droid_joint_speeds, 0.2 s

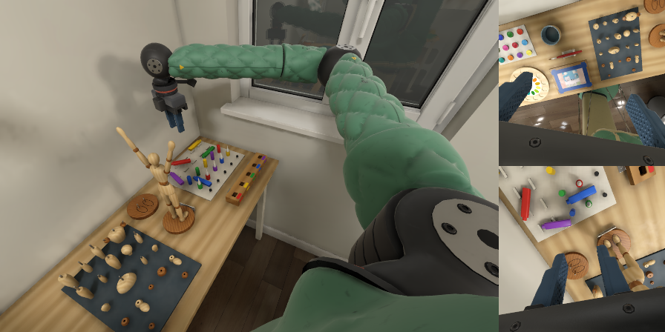R joints 91 48 -89 106 -89 92 -46, 766 -216 1109, 0 0 -100, -97 -25 1, 35. L joints 145 61 -114 120 123 -99 56, 562 310 1411, 0 0 -100, 0 -100 0, 110. Torso joints 745. Base. Head -37 44. Camera 129 -48 1508, 58 -43 -69, -60 -80 1

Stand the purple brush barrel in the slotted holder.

[-0.24, -0.15, -0.14, -0.23, -0.22, -0.27, 1.40, 0.68, 0.00, 0.00, 0.00, 0.00, 0.00, 0.00, 0.00, 0.00, 0.003, 0.000, 0.000, 0.00, 0.00, 0.00]
